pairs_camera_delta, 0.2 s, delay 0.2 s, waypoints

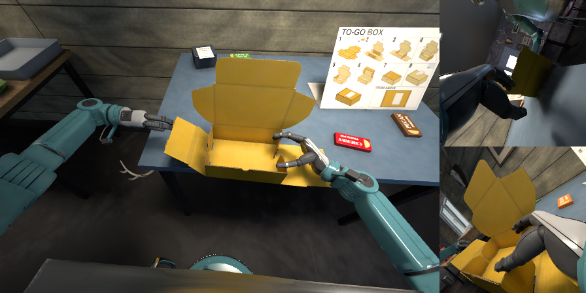R 182 10 535, -99 1 15, 7 -87 49, 85, tips 15 -4 124, 21 96 126, 4 96 125. L -186 -64 594, 74 18 64, -66 6 75, 56, tips 15 -12 125, 21 -82 125, 5 -83 125. Base. Head 4 54. Camera 1325, 0 -59 -81

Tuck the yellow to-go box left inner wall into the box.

R: position x=-1 y=+6 z=+6 rotation rx=+0.5 ry=-0.3 rz=-0.1 grip=+1 thumb thumb_x=-12 thumb_y=-1 thumb_z=-2 index index_x=+0 index_y=+0 index_z=+0 middle middle_x=-1 middle_y=-2 middle_z=+0 | L: position x=+40 y=-10 z=-30 rotation rx=-5.5 ry=-0.4 rz=+0.4 thumb thumb_x=+0 thumb_y=+1 thumb_z=+0 index index_x=+0 index_y=+0 index_z=+0 middle middle_x=-1 middle_y=+0 middle_z=-1 | base forward=+1 left=+0 turn_left=+0.0 | head pan=+0.1 tilt=+0.0
